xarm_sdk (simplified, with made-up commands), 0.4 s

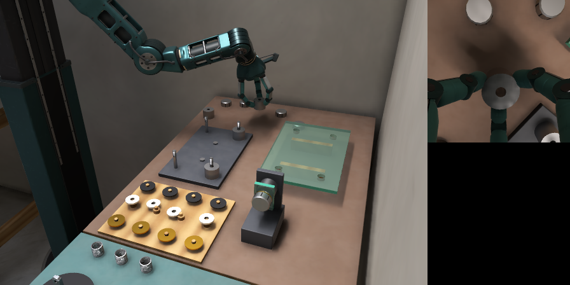R 579 232 84, 24 10 -97, 17 -98 -6, 32, tips 0 -23 152, 22 13 152, -21 12 152. Base. Camera 872 -921 619, -32 80 -51, 93 35 -3
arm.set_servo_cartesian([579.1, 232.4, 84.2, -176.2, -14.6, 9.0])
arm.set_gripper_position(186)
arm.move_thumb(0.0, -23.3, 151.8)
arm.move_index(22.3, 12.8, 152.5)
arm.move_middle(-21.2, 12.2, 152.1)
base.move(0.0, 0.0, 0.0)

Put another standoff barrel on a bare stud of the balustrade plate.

arm.set_servo_cartesian([509.4, 166.3, 119.3, -176.3, -14.5, 2.1])
arm.set_gripper_position(101)
arm.move_thumb(0.0, -8.3, 145.5)
arm.move_index(-2.7, 0.9, 139.5)
arm.move_middle(2.8, 4.2, 140.1)
base.move(0.1, 0.0, 0.0)
